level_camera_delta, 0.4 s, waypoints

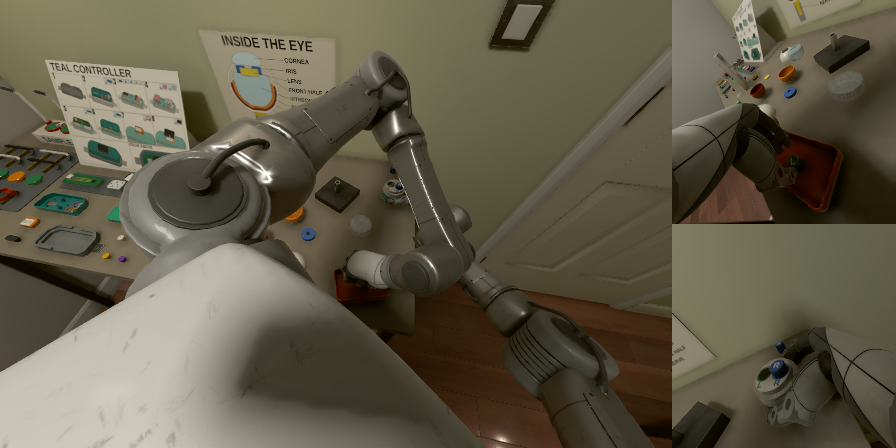R 196 598 566, -75 47 46, 52 0 85, 65, tips 11 6 134, 26 87 135, 7 88 135, -11 47 60. L 65 569 242, 0 100 0, 86 0 -51, 30, tips 15 -28 134, 26 -75 136, 6 -74 135, -11 -44 71. Base. Head 50 54. Camera 625, 0 81 58, 100 0 0

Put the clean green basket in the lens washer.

R500501500500501500484t503517500i500491499m500491499r500500500 L470450530500482500504t500502500i500498499m501497500r500500500 B500499500
